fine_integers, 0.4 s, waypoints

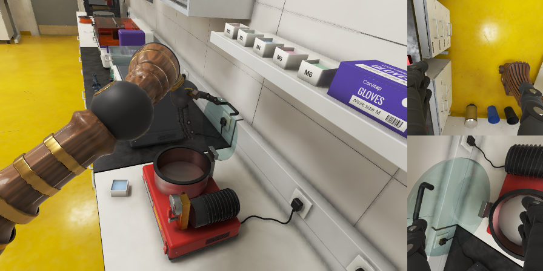R 424 -828 372, -21 -59 -78, -37 78 -50, 126, tips 0 -81 142, 23 74 147, 0 74 147, -23 74 147. L 509 689 479, 0 0 -100, 0 -100 0, 126, tips 0 76 145, 23 -74 147, 0 -74 147, -23 -74 147. Camera -199 -504 790, 72 -39 -57, -40 -91 11
42446,-82780,37154,4240,-26568,8370,12610,0,-8058,14216,2303,7368,14672,0,7368,14672,-2303,7368,14672,50858,68857,47865,31411,-12,9,12610,0,7575,14485,2303,-7409,14653,0,-7409,14653,-2303,-7409,14652

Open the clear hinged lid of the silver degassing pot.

43004,-78790,35769,3624,-27170,7757,10511,0,-6161,14499,2303,5937,14656,0,5937,14656,-2303,5937,14656,50849,68766,47929,31419,6,7,12610,0,7575,14485,2303,-7410,14652,0,-7410,14652,-2303,-7410,14652
